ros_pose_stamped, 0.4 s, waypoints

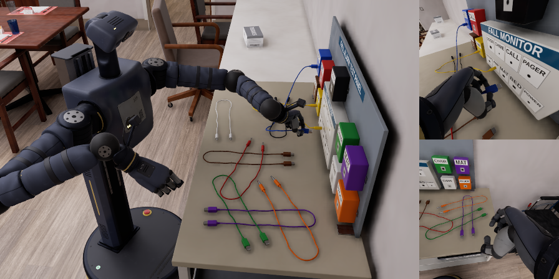R 441 -249 224, 3 50 -87, 100 -7 0, 14, tips 18 26 107, 18 67 108, 6 43 75, -10 40 67, -21 39 59. L 669 319 112, 49 13 -86, 16 -99 -6, 3, tips 19 -36 106, 18 -63 108, 6 -44 63, -10 -42 56, -22 -41 51. Base. Camera 950 -910 941, -40 72 -57, 88 47 -4
right_pose: {position: {x: 0.4407, y: -0.2494, z: 0.2237}, orientation: {x: -0.708, y: -0.657, z: -0.189, w: 0.178}}
right_gripper: {position: 0.0143}
right_thumb: {thumb_x: 0.0175, thumb_y: 0.0261, thumb_z: 0.1066}
right_index: {index_x: 0.0176, index_y: 0.0674, index_z: 0.1078}
right_middle: {middle_x: 0.0061, middle_y: 0.0434, middle_z: 0.0745}
right_ring: {ring_x: -0.0099, ring_y: 0.0400, ring_z: 0.0666}
right_little: {little_x: -0.0213, little_y: 0.0390, little_z: 0.0592}
left_pose: {position: {x: 0.6689, y: 0.3192, z: 0.1120}, orientation: {x: -0.963, y: -0.068, z: -0.256, w: 0.049}}
left_gripper: {position: 0.0028}
left_thumb: {thumb_x: 0.0186, thumb_y: -0.0358, thumb_z: 0.1060}
left_index: {index_x: 0.0181, index_y: -0.0630, index_z: 0.1085}
left_middle: {middle_x: 0.0063, middle_y: -0.0444, middle_z: 0.0630}
left_ring: {ring_x: -0.0103, ring_y: -0.0418, ring_z: 0.0562}
left_little: {little_x: -0.0218, little_y: -0.0415, little_z: 0.0514}
base: {forward: 0.0000, left: 0.0000, turn_left: 0.000}

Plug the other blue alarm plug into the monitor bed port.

right_pose: {position: {x: 0.4408, y: -0.2487, z: 0.2238}, orientation: {x: -0.708, y: -0.658, z: -0.187, w: 0.178}}
right_thumb: {thumb_x: 0.0175, thumb_y: 0.0259, thumb_z: 0.1067}
right_index: {index_x: 0.0167, index_y: 0.0680, index_z: 0.1078}
right_middle: {middle_x: 0.0061, middle_y: 0.0436, middle_z: 0.0751}
right_ring: {ring_x: -0.0098, ring_y: 0.0404, ring_z: 0.0662}
right_little: {little_x: -0.0206, little_y: 0.0390, little_z: 0.0592}
left_pose: {position: {x: 0.7026, y: 0.3314, z: 0.0596}, orientation: {x: -0.954, y: -0.141, z: -0.253, w: 0.074}}
left_gripper: {position: 0.0000}
left_thumb: {thumb_x: 0.0224, thumb_y: -0.0649, thumb_z: 0.0813}
left_index: {index_x: 0.0263, index_y: -0.0287, index_z: 0.0804}
left_middle: {middle_x: 0.0063, middle_y: -0.0444, middle_z: 0.0629}
left_ring: {ring_x: -0.0096, ring_y: -0.0412, ring_z: 0.0567}
left_little: {little_x: -0.0214, little_y: -0.0415, little_z: 0.0513}
